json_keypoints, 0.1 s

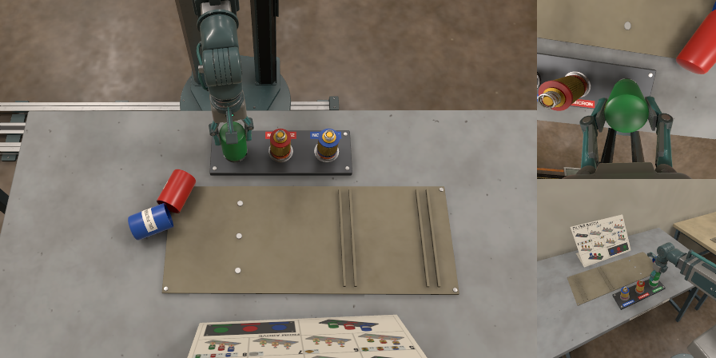R 560 63 90, 11 1 -99, 17 -99 1, 58. Base. Camera 1167 167 1167, -42 -2 -91, 0 100 -2
{"arm": {"points": [546.2, 61.9, 209.1, 553.2, 101.6, 89.5, 566.5, 24.8, 90.2]}, "base": [0.0, 0.0, 0.000]}

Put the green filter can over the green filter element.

{"arm": {"points": [546.2, 61.9, 202.1, 554.0, 97.3, 82.6, 565.8, 29.1, 83.2]}}
